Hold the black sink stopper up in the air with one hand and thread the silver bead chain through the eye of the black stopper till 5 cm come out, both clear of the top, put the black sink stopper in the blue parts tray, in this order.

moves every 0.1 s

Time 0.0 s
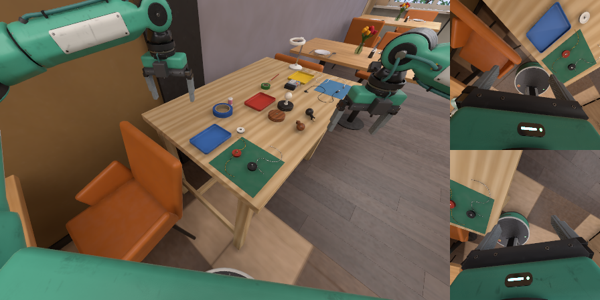C547 R595581345500600500599500487110e649539271 L460568371500600500599500487110e383527319

R500499499 L500499499
R499499499 L502501498
R499500499500500500494 L507504496500500500493
R498502499 L516509494
R497503500500500500493 L526515492500500500494
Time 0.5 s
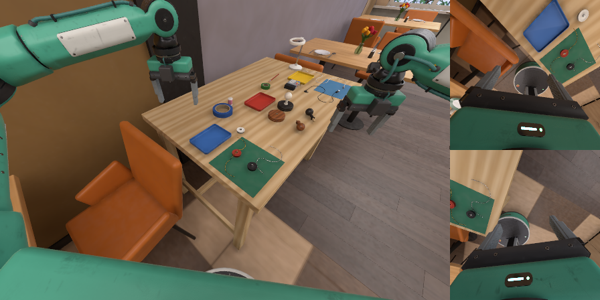C547 R595581345500600500599500487097e649539271 L465571370500600500599500487097e385528321

R496505500 L534521489500499500500
R495506501500500500491 L540525487501499500494e523505515
R494508501 L543526486e527505516
R493509501500500500487 L543527486500499499493e530507517
R492510502 L542527487e532509517
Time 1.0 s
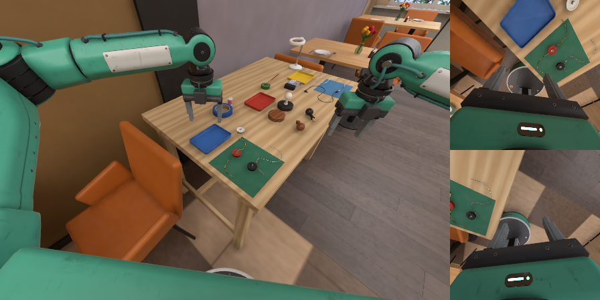C547 R592586346500600500599500487075e648541273 L486585363500600500599500489084e397531329

R490512503501500500487 L542526487500499500494e534509516
R489513503 L543526486e535511515
R490513502500500500491 L543527486500500499493e537512514
R490512502 L542528487
R490511502500500500493 L540529487500499499494
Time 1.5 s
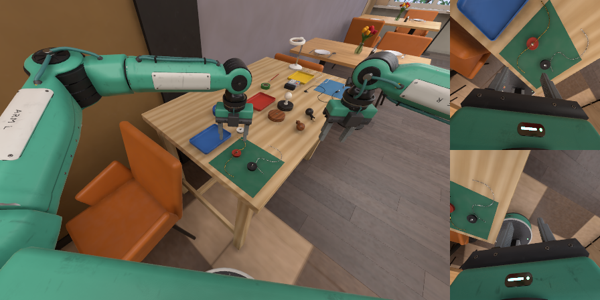C547 R587593348500600500599500487046e646543277 L510600356500600500599500490065e417536336

R492509501 L537532488
R493507501500500500495 L534536488501499500495
R494506501 L528537490e532520506
R495505501 L522535492e525519504
R496503500 L515528495e517515502
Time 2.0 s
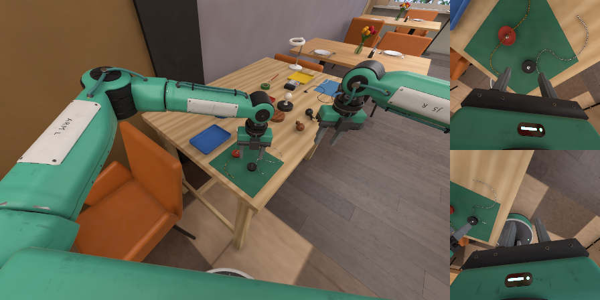C547 R584598349500600500599500487041e645544279 L525620351499600500600501491060e433546340

R497501499 L508519496500500499500
R498499499 L504509498
L501503498500500500497
L499500499500500500497
hold
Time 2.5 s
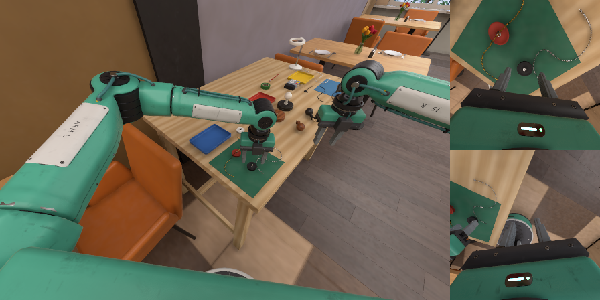C547 R584598349500600500599500487041e645544279 L527623351500600500600500491060e437549340

hold
L499499499500500500497
L499499499500500500497
hold
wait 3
R498499498 L498498498
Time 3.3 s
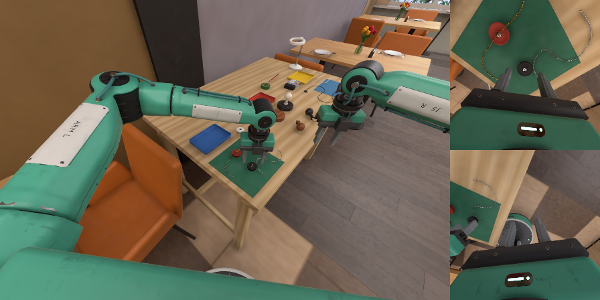C547 R584598349500600500599500487041e645544279 L527623351500600500600500491057e436549340

R497498498
hold
hold
hold
L499502499500510499500
L499504499500521499497
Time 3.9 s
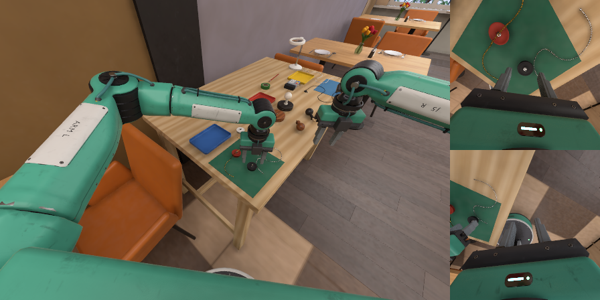C547 R583597349500600500599500487041e645544280 L527623350500600500599500486057e436549340

L499507500500531500500
L499508500501537500500e501505500
L499510499501534500500e501505500
L499512499500526500500e501507500
Re499498502 L499511499500517500500e503508499
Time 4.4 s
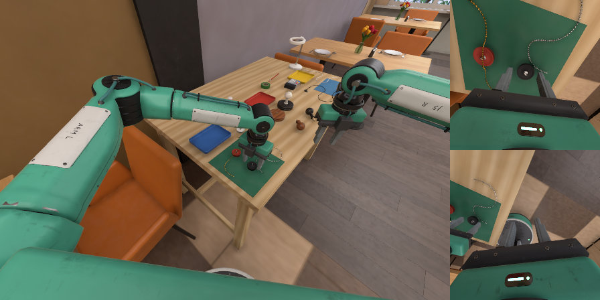C547 R583596349500600500599500487041e645544280 L527628351500600500576500434054e436551340

L499510499500509500500
L499505499500504500500
hold
hold
L499499499500499500497
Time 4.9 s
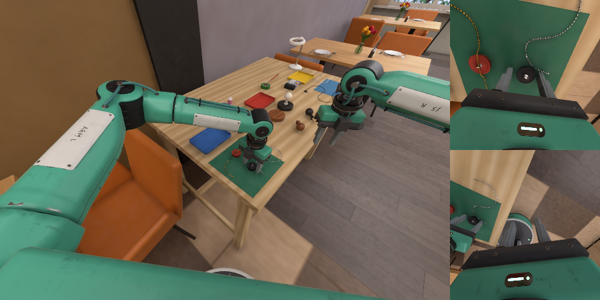C547 R583597348500600500599500487041e645544279 L527631350500600500569500428054e437554340

hold
L499499499500500499497
hold
L499499499501500500497
hold
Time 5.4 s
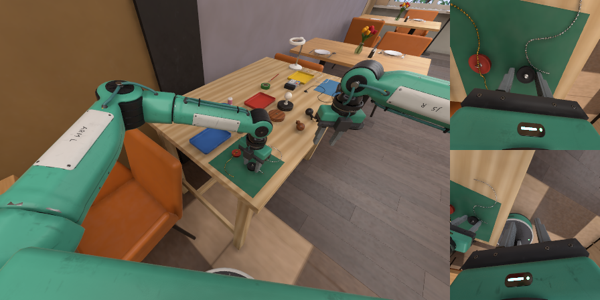C547 R583597348500600500599500487041e645544279 L527631350501600500570500428046e436554340

L499499499500500500497
L499499500
L499499500500500500497
hold
L499499499500500500497
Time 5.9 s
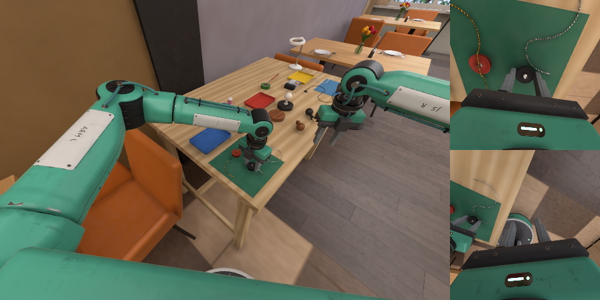C547 R583597349500600500599500487041e645544280 L527631351500600500570500428040e437554340

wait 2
L499499499500500500497
hold
L499499499500500500497
hold
L499498499501500499497
L499494499
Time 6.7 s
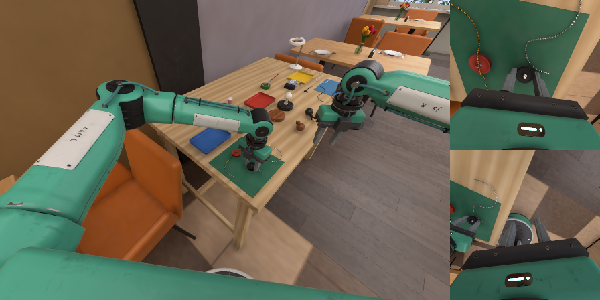C547 R583597348500600500599500487041e645544279 L527631350501600500570500428037e436554340

R498499499501501499500 L498486499502501498500
R495501500501505499500 L497474500505501495497
R490503501500509500497 L495464500508501492500
R486505503500513500500 L493461499510501490500e471479496
R483506504500516500500 L493463499511501488500e469481495
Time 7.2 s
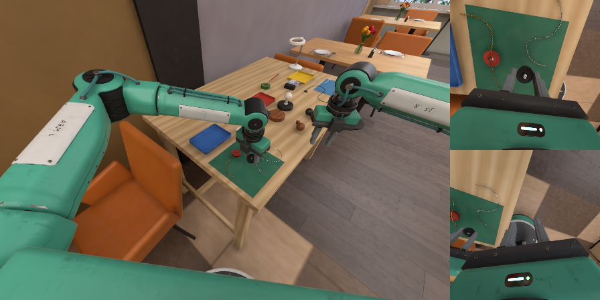C547 R580599349500600500597500475038e643544282 L525617351512599511568500427036e427546339

R482507504500518500500 L493468500512501487500
R482507504501518500500 L492473500513501486500
R482508504501518500500 L492478499513501486500
R482507504500518500497 L493480499512502487500
R481507504500518500500 L493482499512502487500
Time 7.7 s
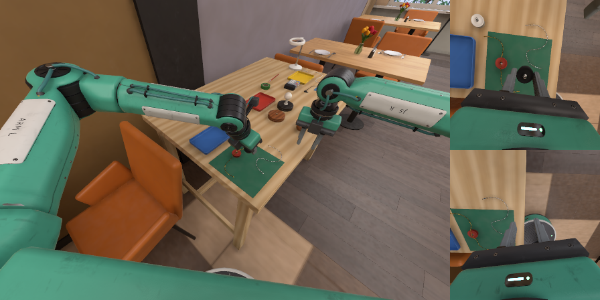C547 R571604352500600500583500444036e638546289 L522604351536588532567500426036e410543336

R482507504501518500500 L493485499512501486500
R482507504501518500500 L492486499512501486500
R483508504500518500500e487500513 L492486499512501486500e473513490
R483508504500518500500 L493486499512501486500
R484508503500518500497 L493487499513502486500
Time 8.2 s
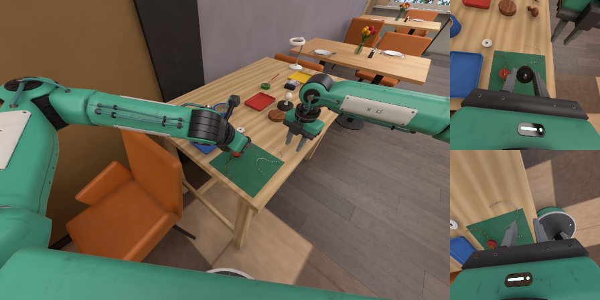C547 R562608355501600500560500420035e632546296 L518596351557567548565500424036e395549331

R486510503500518500497 L493487499513502486500
R487511503501518500500 L493487499512501486500
R488513502501518500500 L493486498512501486500
R489513502501518500500 L493486498512501486500
R490514502500518500500 L493486499512501486500
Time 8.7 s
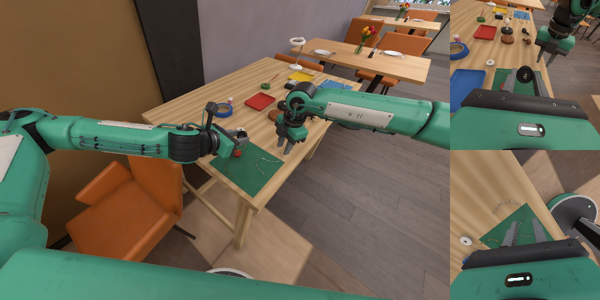C547 R555615357501600500529500404032e627549300 L515589350572538559563500423036e383564323

R492515502500518500500 L493486499512501485500
R493516501501518500500 L493487498512501485500e483534481
R494516501501517501497 L493487498512502486500
R495514500500514501497 L494488498510501488500
R497511500500511500500 L495491499508501491500
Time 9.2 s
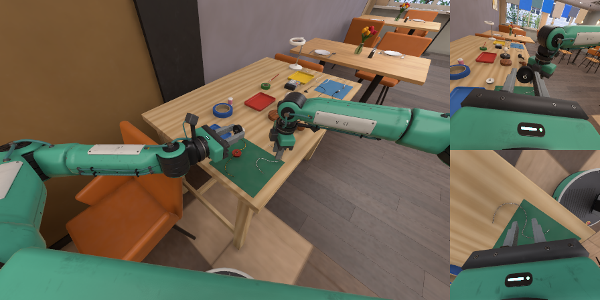C547 R551623358500600500498500400029e624554303 L511582350579506561561500421036e375580314

R498505500501507500500 L497495499504500495500
L499498499502500498500
R500500499500500500500
hold
hold
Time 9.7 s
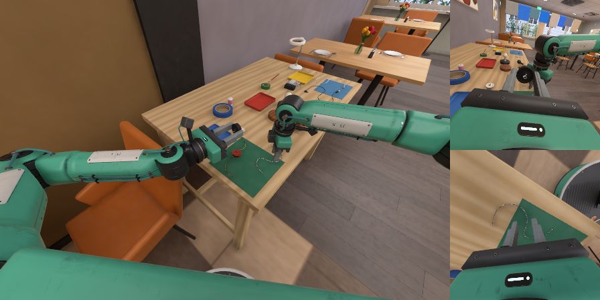C547 R551625358500600500492500400029e624555304 L510581350579500561561500421036e374584311

hold
hold
hold
R502499499 L502499498
hold
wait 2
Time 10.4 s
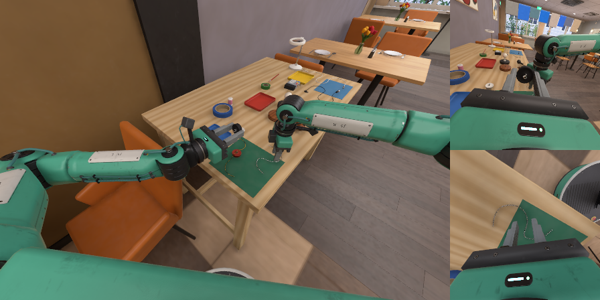C547 R551625358500600500492500400029e624555303 L511581350579500561561500421036e374584312

R500504498500500500497
R500509497500500500492
R501513496
R501514497500499500500
R501512498e500504500
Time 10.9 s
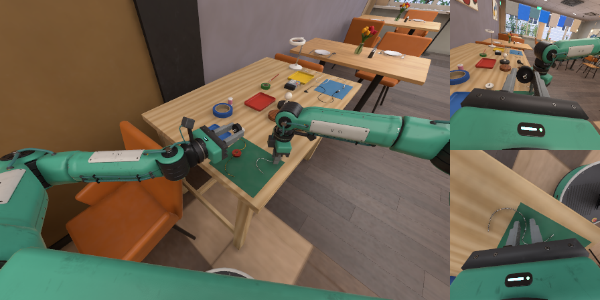C547 R552631357500600500493500400021e624557303 L511581350579500561561500421036e374584312

R500509498e497502502
R500506498
R500505499
L501500499
hold
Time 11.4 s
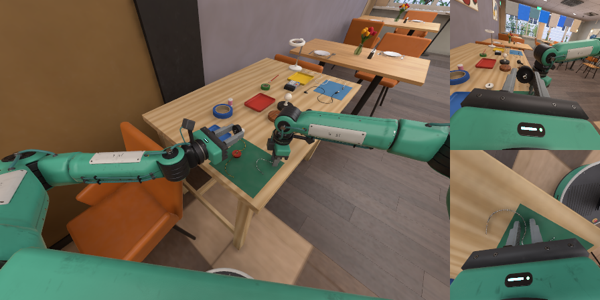C547 R552634357500600500493500400021e624559304 L511582350579500561561500421036e375585312

hold
hold
R500501499
R500499499500500500479
hold
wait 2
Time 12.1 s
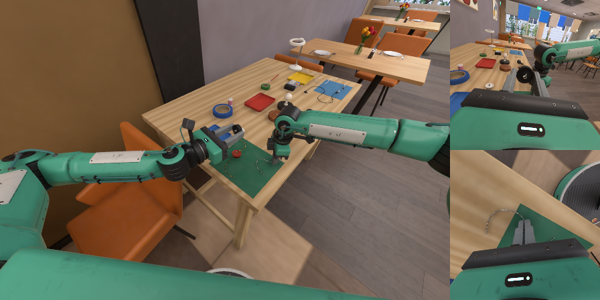C547 R551634357500600500493500400002e624559303 L511582350579500561561500421036e375585311

hold
hold
R501494499
R501488499501499500500 L500499499499499500500
R500474499502497500500
R499461499503495500500
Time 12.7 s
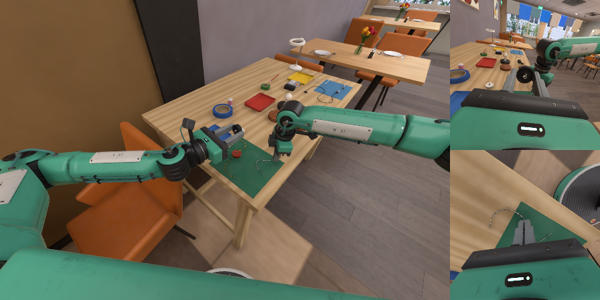C547 R552626357500600502496502400002e625556302 L511582350579500562562500421036e375585312

R500452500504493500500
R500451500504492500500
R500456501504490500500
R500465501505489500500
R500475501506488501500
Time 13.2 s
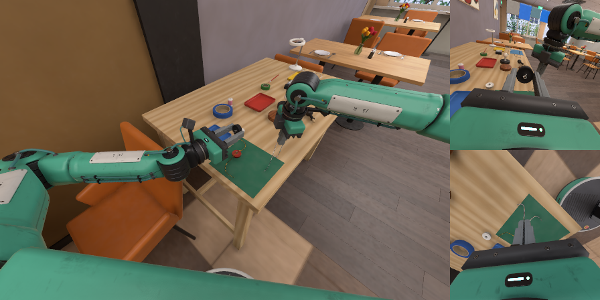C547 R552604358499599511514511402002e628546300 L511582350579500562562500421036e375585312

R499482500506488501500e506493494
R498482500506488502500e504492495
R496478500506488502500
R495468499505488502500
R493458499505489502500
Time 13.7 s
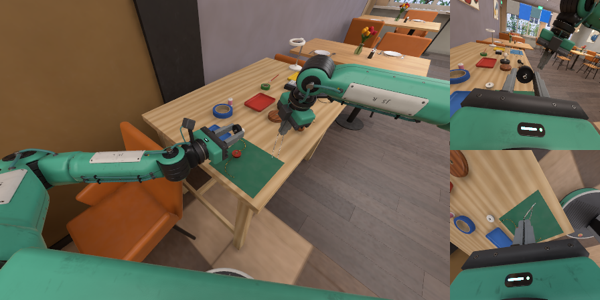C547 R550591358492598520535522409002e631541296 L511582350579500562562500421036e375585312

R491452497504491502500 L503499499
R490450496503493501500 L506499500
R489450496503494501500e492477501 L512499502
R489450496502496501500 L517499503
R491449496501498501500 L524499505
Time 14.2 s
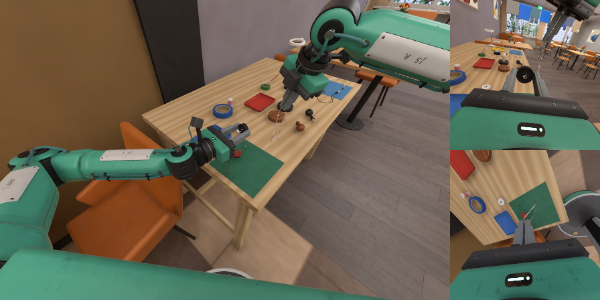C547 R544565357487596524544527414002e629530295 L517582351579500562562500421036e380586315

R492450496 L529499506
R494451497500499500500 L533499507e533504520
R496453497 L534498507e534501520
R498462497 L533498506e533502517
R499474498 L531499505e531503514
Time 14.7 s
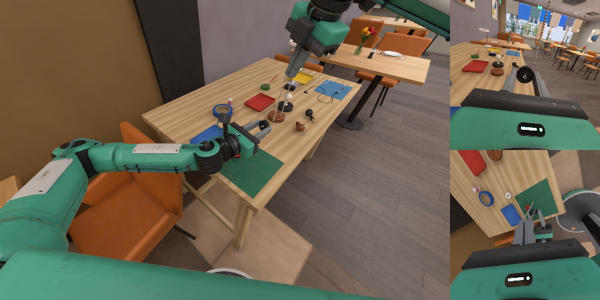C547 R542542356487596524545527415002e623519296 L535582355579500562562500421036e397589325

R499487499 L526499504e526502511
R500495499 L520499504e520502508
L513499502e513501505
L508499500e508501503
L503499500e503501501
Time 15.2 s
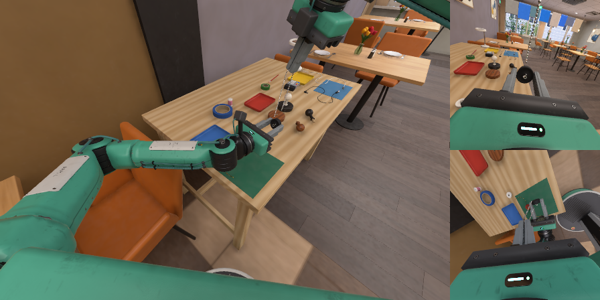C547 R542540356487596524545528415002e622517296 L543582357579500562562500421036e407589329

hold
hold
hold
hold
hold
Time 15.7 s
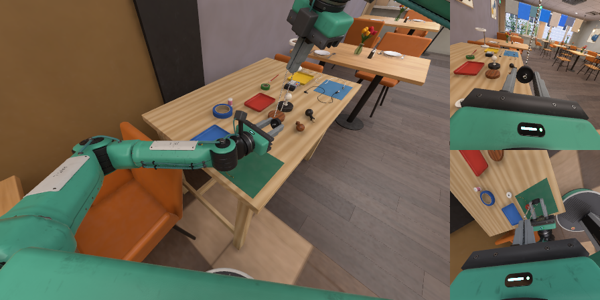C547 R542540356487596524545528415002e622517296 L543582357579500562562500421036e407589329

L499499498
hold
L499499499
hold
hold
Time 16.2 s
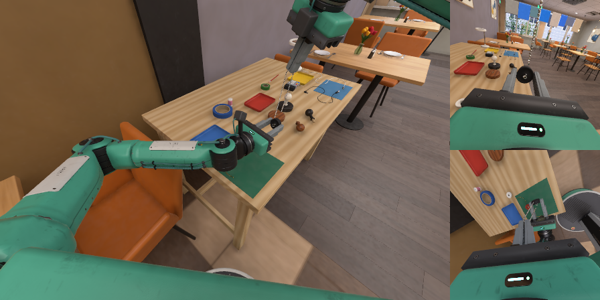C547 R542540356487596524545528415002e622517296 L543582357579500562562500421036e407589329

hold
hold
hold
hold
hold
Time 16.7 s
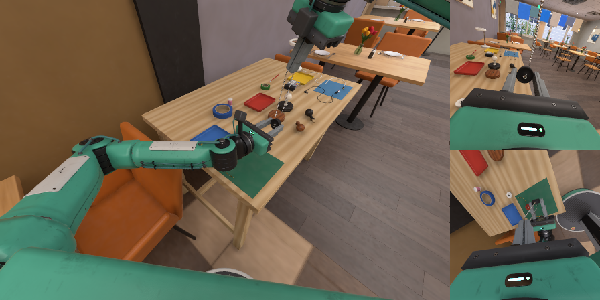C547 R542540356487596524545528415002e622517296 L543582357579500562562500421036e407589329

hold
hold
hold
hold
hold
